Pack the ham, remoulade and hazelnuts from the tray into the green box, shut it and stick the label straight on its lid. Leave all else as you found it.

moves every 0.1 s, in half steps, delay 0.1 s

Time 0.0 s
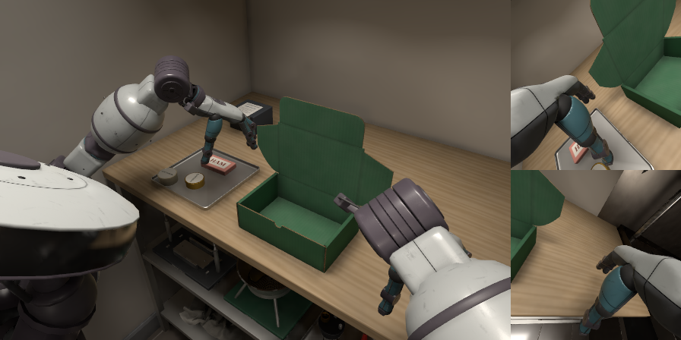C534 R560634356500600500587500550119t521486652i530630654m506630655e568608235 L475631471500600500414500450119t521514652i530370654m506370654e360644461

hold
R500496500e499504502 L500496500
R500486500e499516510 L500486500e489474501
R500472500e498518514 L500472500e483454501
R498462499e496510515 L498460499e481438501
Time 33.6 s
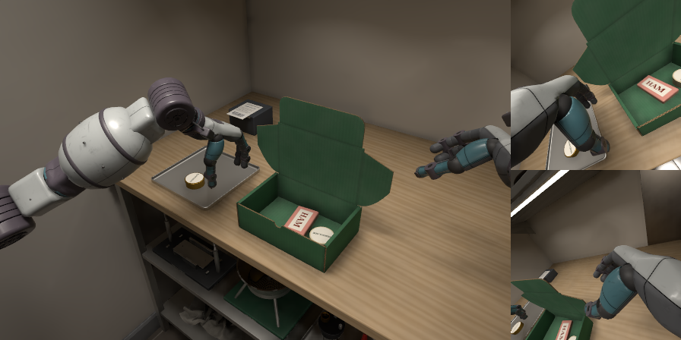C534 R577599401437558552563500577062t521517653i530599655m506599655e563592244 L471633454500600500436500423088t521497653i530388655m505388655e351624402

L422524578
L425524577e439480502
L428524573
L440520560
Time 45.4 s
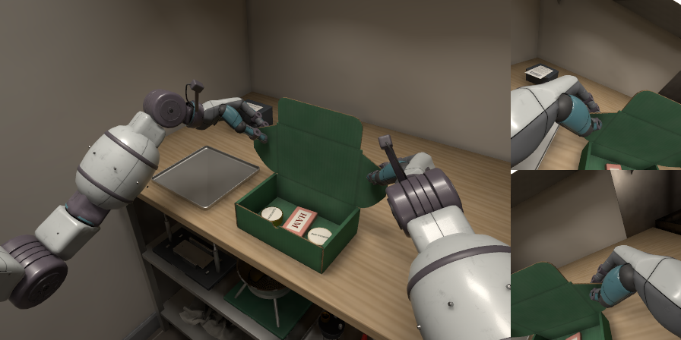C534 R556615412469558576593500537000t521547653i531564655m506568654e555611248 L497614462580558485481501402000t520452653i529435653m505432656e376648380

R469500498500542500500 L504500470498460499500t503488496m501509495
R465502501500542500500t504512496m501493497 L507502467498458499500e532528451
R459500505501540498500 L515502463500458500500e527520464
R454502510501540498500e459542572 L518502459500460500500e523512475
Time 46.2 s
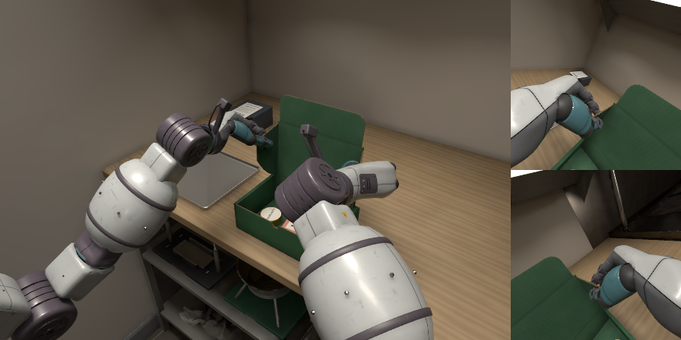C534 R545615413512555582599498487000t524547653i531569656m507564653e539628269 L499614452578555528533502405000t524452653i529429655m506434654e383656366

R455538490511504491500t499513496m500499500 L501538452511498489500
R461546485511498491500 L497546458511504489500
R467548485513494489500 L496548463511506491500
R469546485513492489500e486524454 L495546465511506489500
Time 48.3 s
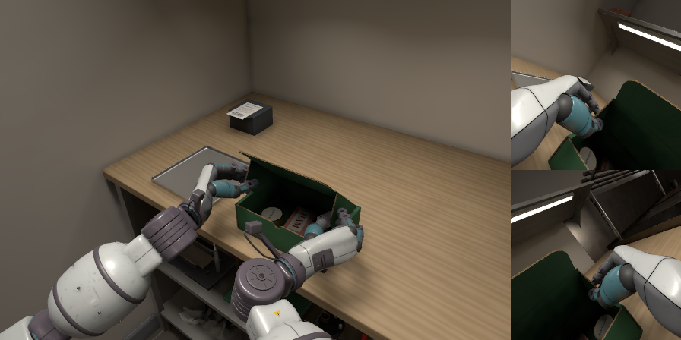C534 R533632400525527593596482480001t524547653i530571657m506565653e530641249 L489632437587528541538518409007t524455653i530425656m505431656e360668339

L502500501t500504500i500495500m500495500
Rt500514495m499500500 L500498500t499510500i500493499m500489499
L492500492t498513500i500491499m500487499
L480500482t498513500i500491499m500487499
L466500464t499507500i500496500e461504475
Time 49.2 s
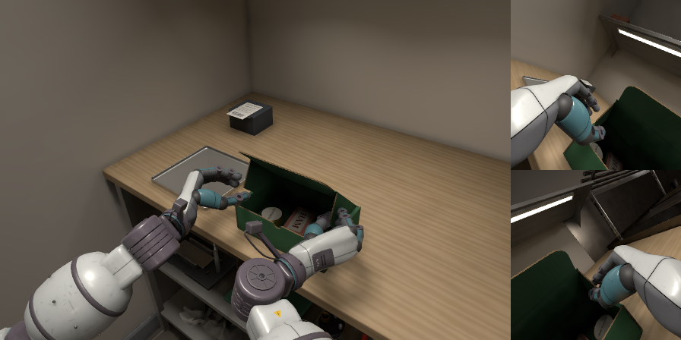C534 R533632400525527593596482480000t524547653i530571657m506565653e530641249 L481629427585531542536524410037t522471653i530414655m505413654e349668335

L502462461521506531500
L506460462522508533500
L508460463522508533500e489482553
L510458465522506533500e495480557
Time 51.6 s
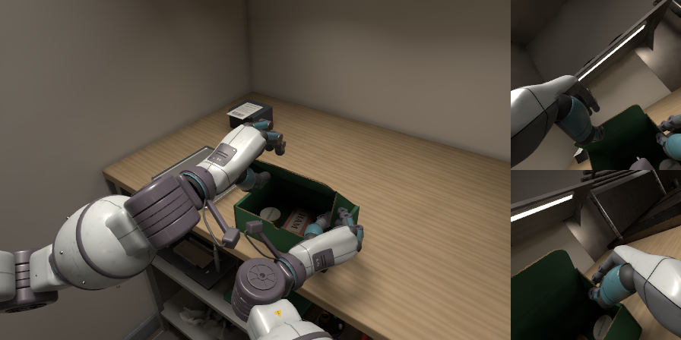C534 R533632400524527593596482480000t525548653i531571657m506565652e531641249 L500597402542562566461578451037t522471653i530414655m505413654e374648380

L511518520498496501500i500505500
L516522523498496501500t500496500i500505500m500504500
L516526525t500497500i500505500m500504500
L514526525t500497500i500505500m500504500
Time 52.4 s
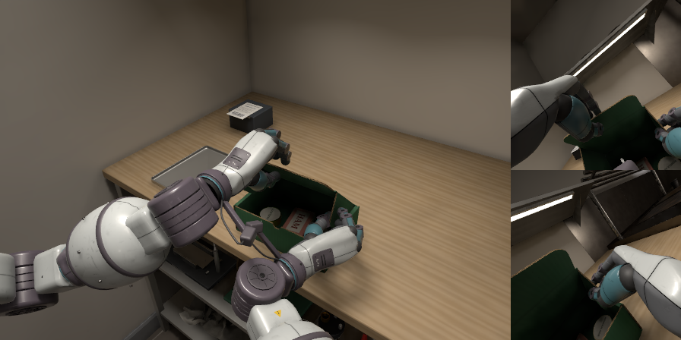C534 R533632400524527593596482480000t525548653i531571657m506565652e531641249 L505604410539564566461577449016t521461653i530427655m506423654e375648379

Rt499515495i498484495m500500501 L500502500t500496500i500506499m500505500
Lt500496500i500506499m500505500
Lt500496500i500504500m500505500
Lt500496500i501500500m500505500
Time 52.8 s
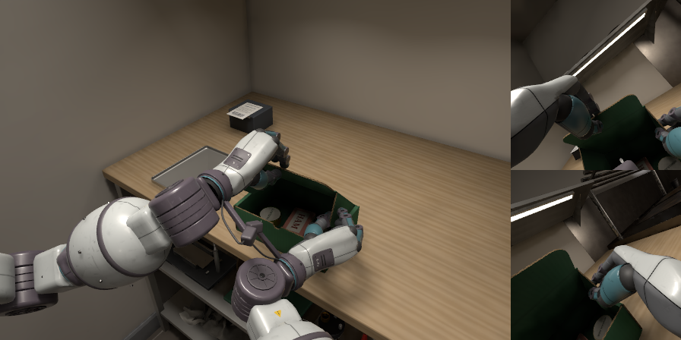C534 R533632400524527593596482480000t524548653i530571657m506565654e531641249 L505604410540564566461577449004t522456653i530434655m506430654e374648379

Lt500501500i500499500m500505500
Rt499507498i500492498 Lt500499500i500502500m501500500
R502504501t499500500i500499500 Lt501491498i499508498m500501499
R502502501t500499500i500501500m500501500 Lt502482494i499514495m500503498
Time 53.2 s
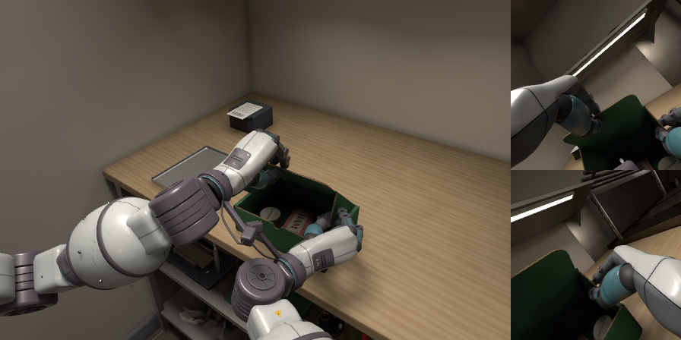C534 R533632400524527593596482480001t524547653i531572657m506565654e531641249 L505604410540564566461577449002t522456653i530434655m506433654e374648379

R502500501i500501500 Lt502477491i499516493m500506497
R500498500t500500499i500505501m500502500
Rt500500499i500503500m500502500 Lt502478492i500518493m501506498
Rt499496500i499504499m500506500
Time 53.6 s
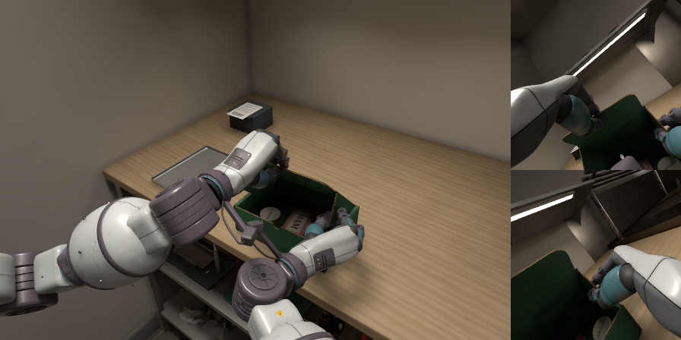C534 R533632400524528593596482481005t525545653i530574658m506567654e531641249 L505604410540564566461577449000t521453653i529435655m506434653e374648379

Rt498490500i499506497m500510500
R497500495t498488501i500510498m500512501
R490500483t498488501i500510499m500512501
R482502466t498489501i500509500m500511501e501502473
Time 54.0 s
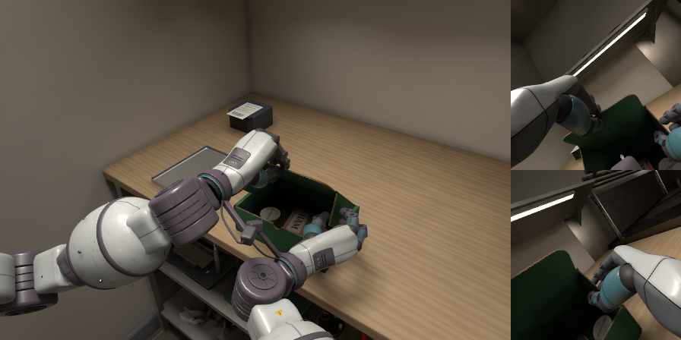C534 R533632399524528593596482481025t523535653i530582655m506578654e531641248 L505604410540564566461577449000t523453653i533436655m506435654e374648379

R473502447t499489500i500509500m500511500e501500459
R486512438496496505500t499488500i500510500m499511500e513488439
R513528439490486512500t500488500i500510500m499511500e531466419
R542540447486478519500t500488500i500510500m500511500e550440408
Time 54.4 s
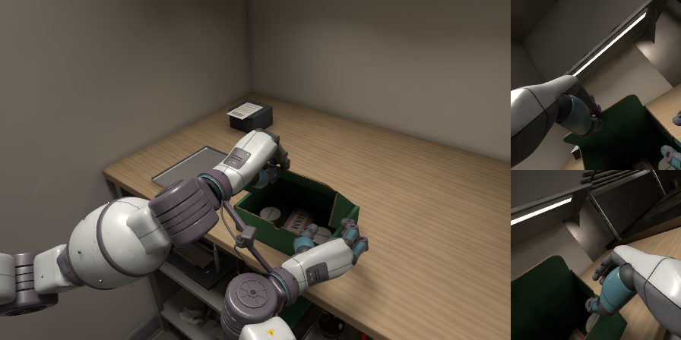C534 R529633389521530593597484483052t521520654i530594655m506593654e533638236 L505604410540564566461577449000t523453653i533436655m506435654e374649379

R557542453483474524500t500489500i500510500m500511500e559422408
R566528473483474524500t500489500i500511500m500511500e563410428
R571508499481472524500t500489500i500511500m500511500
R572484524481472524500m500508500
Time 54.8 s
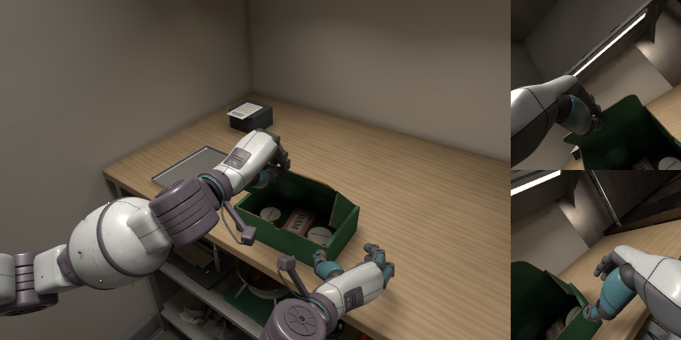C534 R539641381500542591600498501081t521506654i530607655m506607655e545622222 L505604410540564566461577449000t523453653i533436655m506435654e374649379

R565466543480472526500t500497500
R554456552480474526500t500501500
R546450558481474524500e553416548
R541450563481472524500
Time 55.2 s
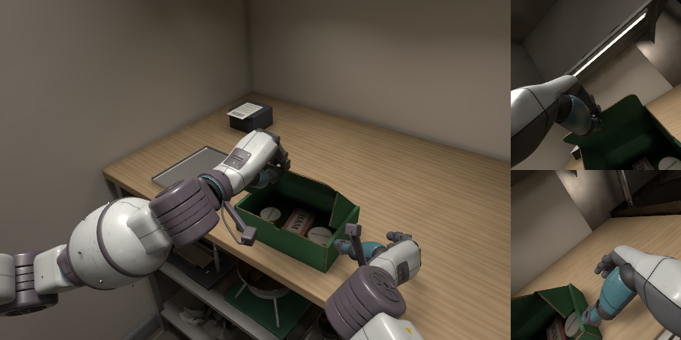C534 R550636390475551583597516519091t521502654i530613655m506613655e556607228 L505604410540564566461577449000t523453653i533436655m506435654e375649379

R538452566481472524500
R530456571481474524500
R521460574481474524500
R509470579481472524500
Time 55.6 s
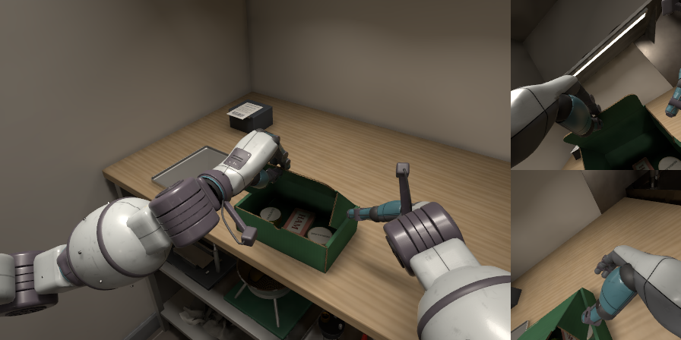C534 R555627402452554569588535533090t521502654i530613655m506613655e562595243 L505604410539564566461577449000t523453653i533436655m506435654e375649379

R498480582481472524500
R482494580481474524500
R470504577481474524500
R462514570483474522500e477496614
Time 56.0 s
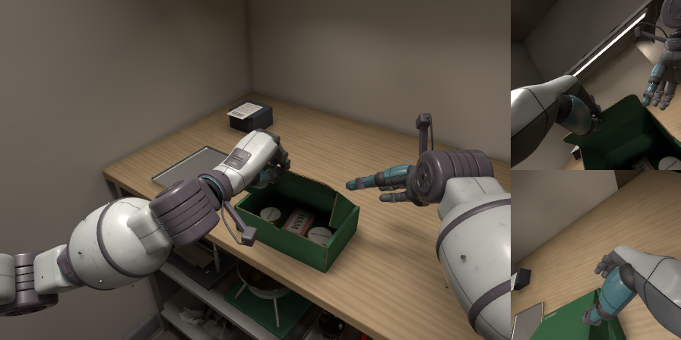C534 R552624419429551548570556544090t521502654i530613655m506613655e561592265 L505604410539564566461577449000t523453653i533436655m506435654e375649379

R457520567483474522500e471498612 Lt502477491i496518492m500505497
R454524562481476522500
R452528561481474524500
R452528561481474522500
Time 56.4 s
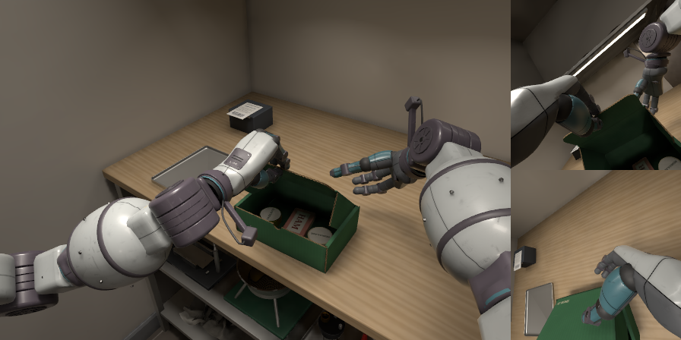C534 R543628429415544530553570547090t521502654i530613655m506613655e553593289 L505604410539564566461577449000t522453653i531436655m506435653e375649379

R450528561483476522500
R445526547487482517500
R445520526492490508500
R454512508
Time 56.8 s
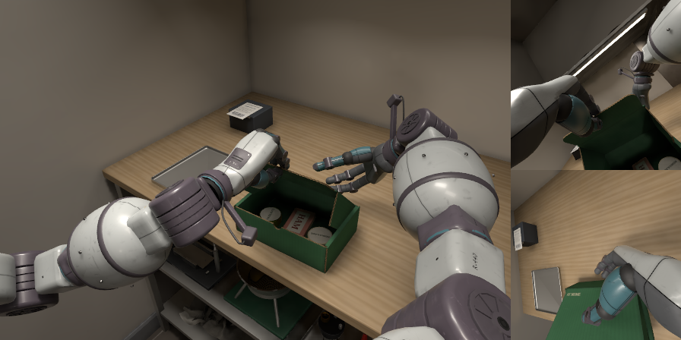C534 R532632439406533512534582546090t521502654i530613655m506613655e542592309 L505604410540564566461577449000t522453653i531436655m506435653e375649379

R467508499
R480506497
R492502500e506498493
hold
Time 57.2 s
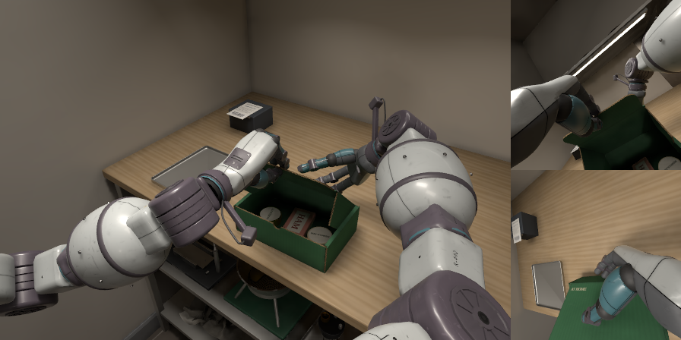C534 R526634439406533512535582546090t521502654i530613655m506613655e543594307 L505604410540564566461577449000t522453653i531436655m506435653e374649379

hold
hold
R500502500 L498506499505498497500e490500499
R498506499 L497512495510498493500
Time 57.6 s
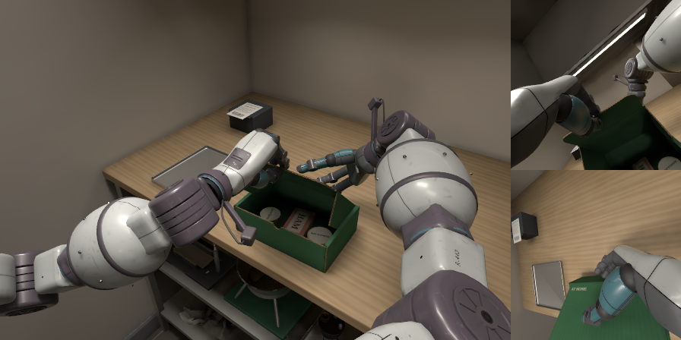C534 R526634440406533512535582546090t521502654i530613655m506613655e543593307 L505604410540563567462578450000t522453653i531436655m506435653e374649379

L494524492520498487500
L491534489526500480500
L492544492531500478500e441524467
L497548495534500476500e448520469
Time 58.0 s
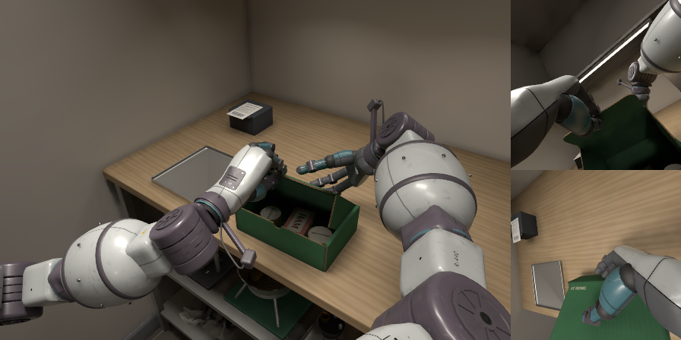C534 R525634439407534512535582546091t521502654i530613655m506615655e543594307 L503608408546546576473589463000t522453653i531436655m506435654e365653373

L505550505534500476500e463514477
Rm499496500 L513554514531500478500e478510483
Rm498494500 L518552524531500479500t502478492i498517493e493504496
Rm497491500 L520552526528500481500
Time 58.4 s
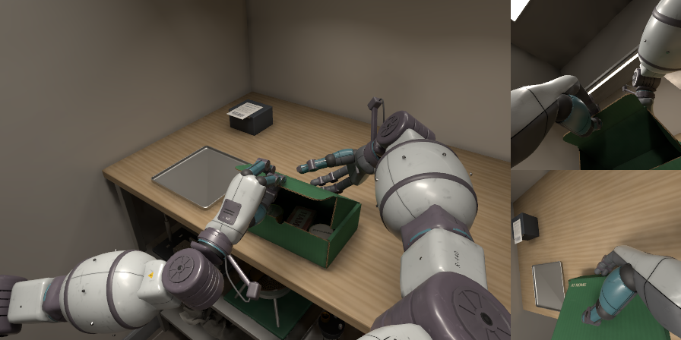C534 R526633440407535512536580547095t521502654i530613655m509622654e543593307 L504614408552520583488598484000t521451652i530435656m506433654e360655370

Rm496487501 L518544526521500485500
Rm496485501 L514532523513500491500
Rm496485501 L510516515
Rm495486500
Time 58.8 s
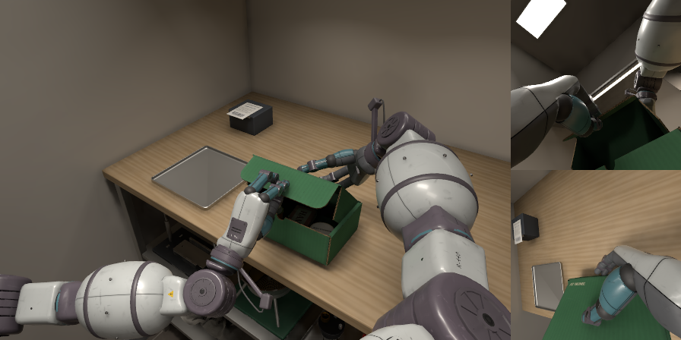C534 R526634440407535512536580548093t521502654i530613655m509619654e543594307 L506619411553506585497600495000t521453653i528434656m506434654e361655371

Rt500504500i500498500m496494501
Rt500513500i500493500
Rt501520500i500488500m498491500
Rt500514500i500492500m498491500 L506512510t501488496i501510497m500503499
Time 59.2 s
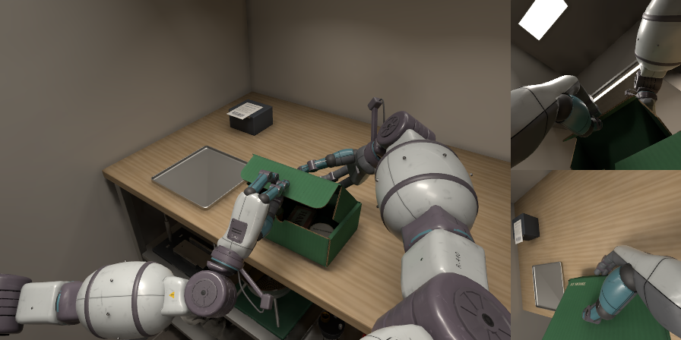C534 R526634440407534512536580547079t523513654i530605655m508620654e543594307 L506619411553505585497600496000t521453653i528434656m506434654e361654371

Rt499502500i499500500m497493500 L506518508495500505500t501500500i500501500m500501500
Rt498493500i500506500m497495500 L506524508492500508500t500501500i499500500m500499500
Rt498490500i500507500m497496500 L507524506490500507500i499500500
Rt498490500i500506500m498498501 L505522505490500507500t500497499i500500499m500500499
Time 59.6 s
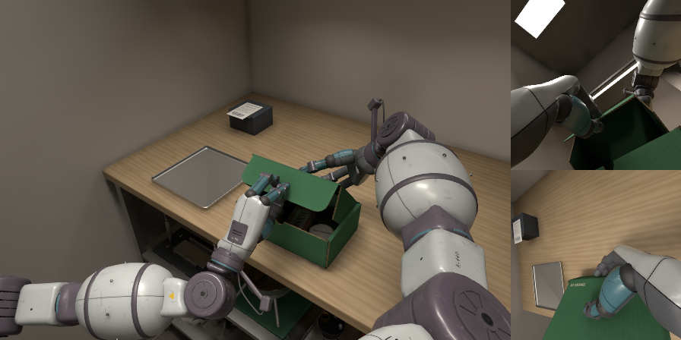C534 R526634440407534512536581547081t522512654i530608655m508618654e543594307 L506622411553509584494600492010t521460655i528430657m506430655e360655370

Rt499492500i500504500 L503522503492500506500i500498500m500501499
Rt500494499i500504499m498494500 L503524503492500506500t500498498i500495500m501499499
Rm497493500 L505524504492500508500t500501498i501490497m501494499
Rt500498499m497492500 L505524504490500507500t500504498i501491495m501490499
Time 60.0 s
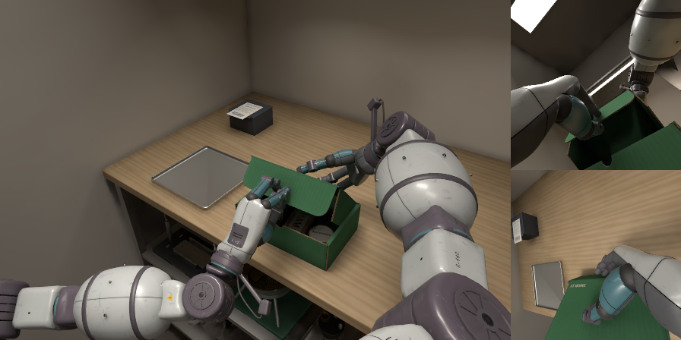C534 R526634440407534512536581547091t522503653i530613654m507617654e543594307 L506626411552515584491599488017t521463654i528425658m506426654e360656368

Rm497492500 L503520503492500506500t500508498i502484495m500488499
R499502498499500502500 L502518501490500506500t500506500i502485496m499492501
R497502497500500500500m498493500 L502510501489500509500t500502500i502488498
R497502497502500499500m498493500 L501504498484500512500t500499501i500503502
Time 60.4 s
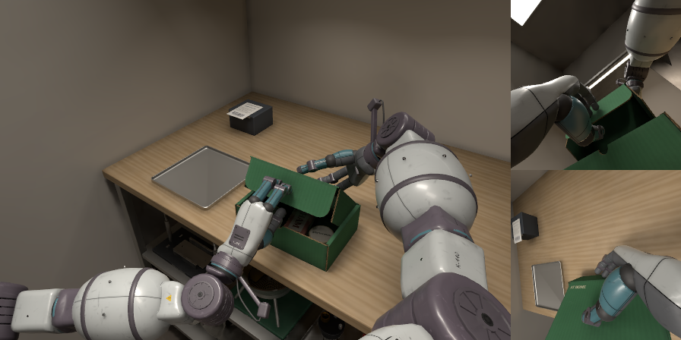C534 R526634440407534512536581547091t521503653i530613654m506615654e543594306 L506629411552522583486597482039t521469653i530406651m506414654e359657367

R495502496503500497500m498492500 L497500497479500517500i499510503e499502496
R495502495505500497500m499492500 L495502495472500519500
R493502494505500495500 L495504496471500521500t500499500i500508500m500502500
R494504492508500494500 L497512495471500523500i500506500m500502500
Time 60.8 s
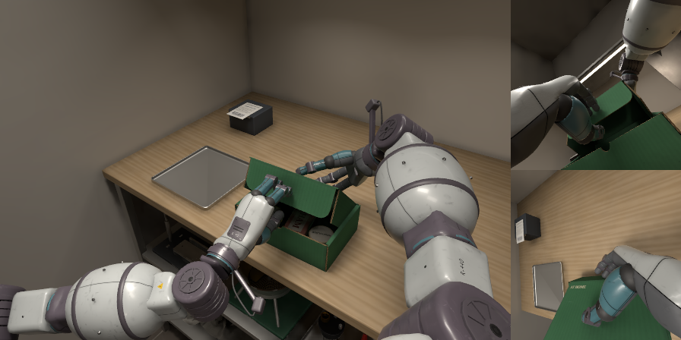C534 R525635439408537514538577551091t521503653i530613654m505614655e544595303 L505630409548542577475591467033t521468653i530414655m506415655e359658365

R493502490513500491500m500493500 L497516495471500523500i500505500m500502500e513496506
R493504490516500488500 L497522495471500521500e514494508
R493504490518500486500 L499526498476500518500i500502500e514494508
R493506490515500490500 L501526502482500514500
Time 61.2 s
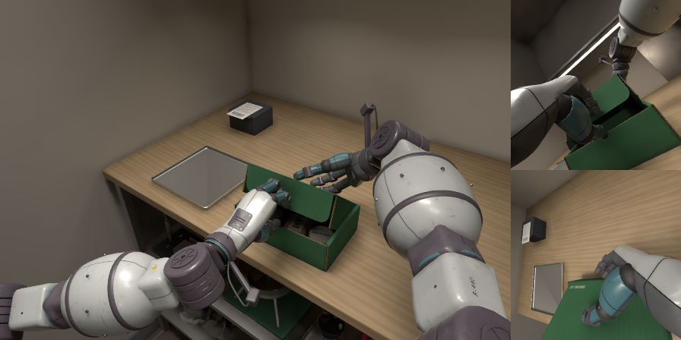C534 R524635438411543518544568559089t522503653i530613654m505611655e547598297 L504635408541561568463579451029t521467653i530420654m506416655e361657367

R494504492512500493500m500497499 L505520505489498509500i500499500
R495504496507500496500t498500500 L504512507495498505500i500498500
Rm500498499 Li500497500
Rt497499500 L502506507498500501500
